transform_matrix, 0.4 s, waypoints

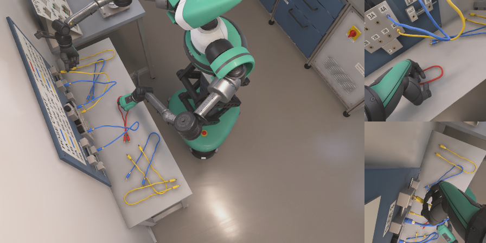R 664 -228 1043, 36 76 -55, -7 -56 -82, 0, tips 16 39 107, 19 55 109, 7 46 62, -11 43 55, -22 42 51. L 473 -56 831, -5 -25 -97, -98 18 0, 5, tips 18 -32 106, 18 -61 108, 6 -43 74, -10 -40 66, -22 -39 59. Base. Camera 498 672 2209, -15 -33 -93, -88 48 -2
right matrix: 0.932 -0.071 0.355 0.664 -0.331 -0.564 0.756 -0.228 0.147 -0.823 -0.549 1.043; gripper: 0.000; thumb: 0.016 0.039 0.107; index: 0.019 0.055 0.109; middle: 0.007 0.046 0.062; ring: -0.011 0.043 0.055; little: -0.022 0.042 0.051
left matrix: -0.175 -0.983 -0.051 0.473 -0.951 0.183 -0.250 -0.056 0.255 0.005 -0.967 0.831; gripper: 0.005; thumb: 0.018 -0.032 0.106; index: 0.018 -0.061 0.108; middle: 0.006 -0.043 0.074; ring: -0.010 -0.040 0.066; little: -0.022 -0.039 0.059
base: 0.000 0.000 0.000

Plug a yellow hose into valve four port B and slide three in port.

right matrix: 0.931 -0.070 0.358 0.667 -0.333 -0.564 0.756 -0.241 0.149 -0.823 -0.548 1.051; thumb: 0.021 0.063 0.089; index: 0.024 0.033 0.091; middle: 0.007 0.046 0.063; ring: -0.010 0.044 0.055
left matrix: -0.175 -0.983 -0.052 0.474 -0.951 0.182 -0.250 -0.056 0.255 0.006 -0.967 0.831; thumb: 0.017 -0.032 0.106; index: 0.017 -0.061 0.107; little: -0.021 -0.039 0.059
